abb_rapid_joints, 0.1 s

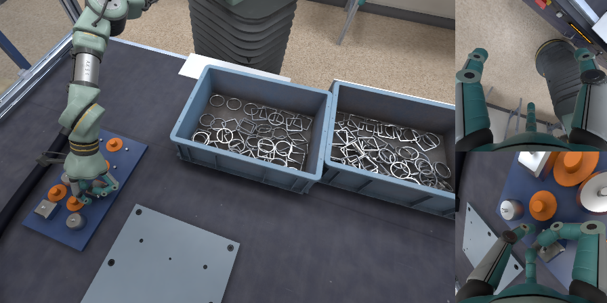R joints -36 101 3 50 -92 45 21, 358 -897 36, 27 -52 -81, -37 72 -59, 10, tips 0 1 146, 17 9 108, -17 9 108. L joints 120 25 -94 89 -106 123 -68, 480 107 258, 0 0 -100, 0 -100 0, 142, tips 0 82 147, 71 -41 147, -71 -41 147. Torso joints 260. Base. Camera 756 -760 666, -36 33 -87, 67 74 0
T_ROB_R: MoveAbsJ [-35.7,100.8,2.9,50.0,-92.1,45.1,21.4], vmax, fine, tool0;
T_ROB_R: g_MoveTo 10.1;
T_ROB_R: Set_thumb [0.0,0.6,146.5];
T_ROB_R: Set_index [16.9,9.4,108.4];
T_ROB_R: Set_middle [-16.8,9.4,108.3];
T_ROB_L: MoveAbsJ [120.3,25.2,-93.9,89.0,-105.5,123.3,-67.6], vmax, fine, tool0;
T_ROB_L: g_MoveTo 142.1;
T_ROB_L: Set_thumb [0.0,82.0,146.6];
T_ROB_L: Set_index [71.1,-41.1,146.5];
T_ROB_L: Set_middle [-71.1,-41.1,146.5];
Set_torso [260.3];
Set_base [0.0,0.0,0.0];

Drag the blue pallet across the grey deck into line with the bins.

T_ROB_R: MoveAbsJ [-33.7,101.0,-0.5,52.0,-92.8,43.9,24.7], vmax, fine, tool0;
T_ROB_R: g_MoveTo 10.0;
T_ROB_R: Set_thumb [0.0,0.3,146.6];
T_ROB_R: Set_index [16.8,9.3,108.3];
T_ROB_R: Set_middle [-17.0,9.4,108.2];
T_ROB_L: MoveAbsJ [120.2,25.2,-93.9,89.1,-105.5,123.3,-67.6], vmax, fine, tool0;
Set_base [0.1,0.1,0.0];
